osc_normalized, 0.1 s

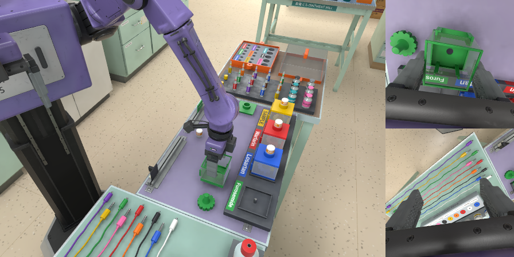R 356 -47 409, 0 0 -100, 0 100 0, 94. L 486 351 79, 0 -1 -100, -44 90 0, 73. Base. Camera 840 -46 704, -56 48 -68, 65 76 0

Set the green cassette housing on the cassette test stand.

[0.000, 0.000, 0.000, 0.000, 0.000, 0.000, -1.00, 0.119, 0.017, 0.051, -0.003, -0.026, 0.001, -0.35, 0.000, 0.000, 0.000]
